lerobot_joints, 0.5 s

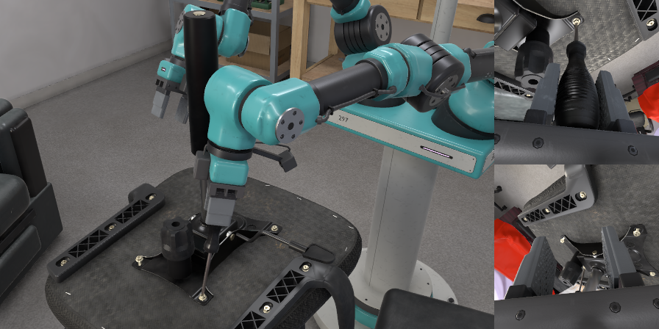R joints -2 34 109 -69 21 -18, 713 -260 973, 48 -1 -88, -86 21 -47, 49. L joints -8 74 19 160 -75 148, 879 53 965, 24 -4 -97, 65 75 13, 34. Camera 1319 519 1450, -63 -57 -53, -67 74 0
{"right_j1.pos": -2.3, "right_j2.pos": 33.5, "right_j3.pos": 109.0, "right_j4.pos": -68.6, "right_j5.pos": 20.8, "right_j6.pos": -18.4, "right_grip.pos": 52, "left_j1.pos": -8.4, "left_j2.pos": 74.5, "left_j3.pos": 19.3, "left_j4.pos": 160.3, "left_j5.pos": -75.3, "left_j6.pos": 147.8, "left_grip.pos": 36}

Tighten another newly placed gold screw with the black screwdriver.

{"right_j1.pos": -2.3, "right_j2.pos": 33.5, "right_j3.pos": 109.0, "right_j4.pos": -68.6, "right_j5.pos": 20.8, "right_j6.pos": -18.5, "right_grip.pos": 52, "left_j1.pos": -8.3, "left_j2.pos": 75.6, "left_j3.pos": 17.7, "left_j4.pos": 160.2, "left_j5.pos": -75.8, "left_j6.pos": 160.0, "left_grip.pos": 1}
